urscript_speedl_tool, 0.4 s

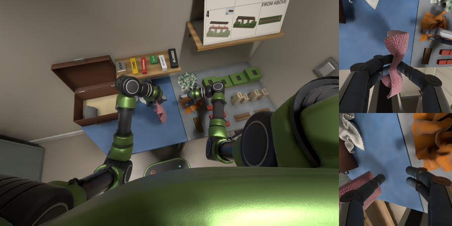R 93 814 447, -54 84 3, 84 54 -4, 39, tips 0 -29 146, 12 28 147, -12 27 147. L -63 646 346, 11 99 11, 98 -13 18, 2, tips 0 9 142, 12 -10 145, -12 -10 144. Base. Camera 939, 0 91 41, 100 0 0

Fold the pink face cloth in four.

speedl(in_tool([0.000, 0.015, -0.014, -0.02, -0.02, -0.02]), a=5) # right
rq_move(175) # right
set_thumb([0.000, 0.000, 0.000]) # right
set_index([0.000, 0.000, 0.000]) # right
set_middle([0.000, 0.000, 0.000]) # right
speedl(in_tool([-0.010, 0.046, 0.084, 0.07, -0.09, 0.03]), a=5) # left
rq_move(255) # left
set_thumb([0.000, 0.000, 0.000]) # left
set_index([0.000, 0.000, 0.000]) # left
set_middle([0.000, 0.000, 0.000]) # left
set_base([0.000, 0.000, 0.000])
